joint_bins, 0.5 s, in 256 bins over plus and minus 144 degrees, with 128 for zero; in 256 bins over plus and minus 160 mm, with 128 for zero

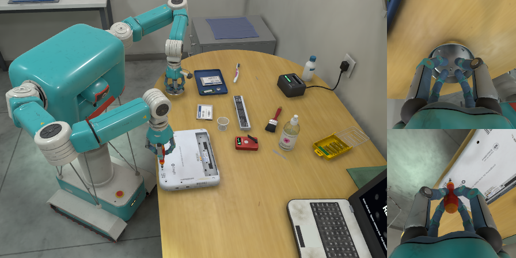R joints 100 50 -70 86 99 -96 32, 532 -163 876, 2 2 -100, 90 44 3, 17, tips 0 -15 121, 14 0 122, 0 14 122, -16 0 122. L joints 80 87 -71 140 -86 80 16, 332 293 776, 0 0 -100, 58 -82 0, 22, tips 0 17 123, 18 0 123, 0 -18 123, -18 0 123. Torso joints 255. Base. Camera 921 -764 1674, -30 65 -69, 90 44 3

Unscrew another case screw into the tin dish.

126 128 131 128 127 126 73 4 128 128 128 128 128 128 128 129 128 128 129 128 128 128 128 128 128 128 128 44 128 128 128 128 128 128 128 128 128 128 128 128 127 128 128 128
